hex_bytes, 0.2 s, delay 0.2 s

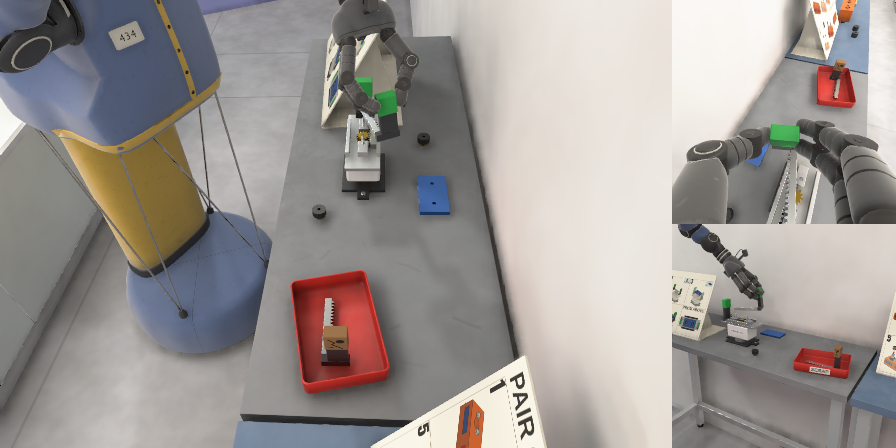R 59 497 762, 25 71 -66, -96 8 -27, 28, tips 0 -26 176, 15 25 178, -15 25 178. Camera 719, -4 73 69, 100 5 0

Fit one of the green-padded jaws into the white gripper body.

7A88C68857787F690BE93800800800800800800800800800
